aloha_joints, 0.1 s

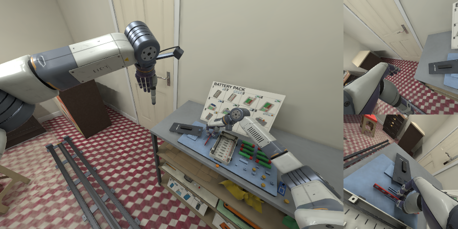R joints 31 51 -18 86 74 -73 -32, 581 -378 31, 0 0 -100, 76 64 0, 0, tips 15 40 124, 23 53 125, 6 53 125, -10 40 61, -21 39 55. L joints 111 11 -83 82 -106 91 -110, 589 -40 341, 0 0 -100, -100 0 0, 96, tips 15 12 123, 21 -106 124, 4 -106 125, -13 -107 122, -28 -104 102. Torso joints 681. Base. Camera 135 -20 559, 79 -18 -58, -23 -97 0
[1.946, 0.189, -1.455, 1.427, -1.843, 1.594, -1.922, 1.00, 0.015, 0.012, 0.123, 0.021, -0.106, 0.124, 0.004, -0.106, 0.125, -0.013, -0.107, 0.122, -0.028, -0.104, 0.102, 0.549, 0.895, -0.318, 1.505, 1.299, -1.272, -0.560, 0.00, 0.015, 0.040, 0.124, 0.023, 0.053, 0.125, 0.006, 0.053, 0.125, -0.010, 0.040, 0.061, -0.021, 0.039, 0.055, 0.681, 0.000, 0.000, 0.000]

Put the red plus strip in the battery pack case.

[1.946, 0.189, -1.455, 1.428, -1.843, 1.594, -1.921, 1.00, 0.015, 0.012, 0.123, 0.021, -0.106, 0.124, 0.004, -0.106, 0.125, -0.013, -0.107, 0.122, -0.028, -0.104, 0.102, 0.560, 0.901, -0.316, 1.514, 1.303, -1.286, -0.548, 0.00, 0.016, 0.055, 0.118, 0.022, 0.046, 0.122, 0.005, 0.045, 0.122, -0.010, 0.040, 0.059, -0.020, 0.040, 0.054, 0.681, 0.000, 0.000, 0.000]
